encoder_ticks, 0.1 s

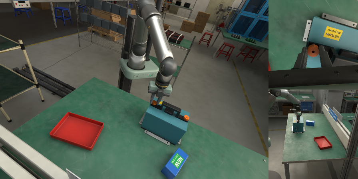R joints 36 31 32 99 -19 56 -150, 550 -113 175, 0 0 -100, 46 89 0, 26. Torso joints 511. Base. Camera 949 -491 662, -67 39 -63, 37 91 17
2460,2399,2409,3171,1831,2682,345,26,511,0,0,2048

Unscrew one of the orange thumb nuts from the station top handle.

2481,2405,2438,3170,1812,2688,230,41,511,0,0,2048
